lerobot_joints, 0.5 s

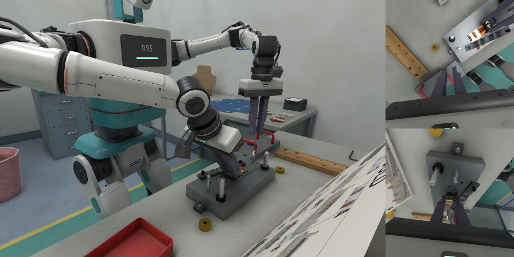R joints 87 43 -102 96 -74 46 -33, 508 -68 65, 12 56 -82, -98 21 1, 25. L joints 107 26 -111 87 106 -78 17, 507 125 119, 0 0 -100, -64 -77 0, 18. Torso joints 315. Base. Camera 699 -528 344, -53 78 -32, 82 57 1
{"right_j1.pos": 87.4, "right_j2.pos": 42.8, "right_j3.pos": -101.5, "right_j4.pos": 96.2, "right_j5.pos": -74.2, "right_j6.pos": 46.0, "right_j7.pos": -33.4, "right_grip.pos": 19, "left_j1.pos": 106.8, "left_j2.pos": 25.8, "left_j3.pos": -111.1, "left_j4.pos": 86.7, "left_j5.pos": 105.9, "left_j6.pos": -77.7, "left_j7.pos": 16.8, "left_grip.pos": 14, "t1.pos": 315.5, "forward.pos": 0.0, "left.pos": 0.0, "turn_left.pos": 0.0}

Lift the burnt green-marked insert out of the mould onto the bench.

{"right_j1.pos": 93.8, "right_j2.pos": 51.9, "right_j3.pos": -99.7, "right_j4.pos": 103.0, "right_j5.pos": -69.6, "right_j6.pos": 52.5, "right_j7.pos": -34.7, "right_grip.pos": 0, "left_j1.pos": 106.8, "left_j2.pos": 25.8, "left_j3.pos": -111.1, "left_j4.pos": 86.7, "left_j5.pos": 105.9, "left_j6.pos": -77.7, "left_j7.pos": 16.9, "left_grip.pos": 14, "t1.pos": 315.3, "forward.pos": 0.0, "left.pos": 0.0, "turn_left.pos": 0.0}
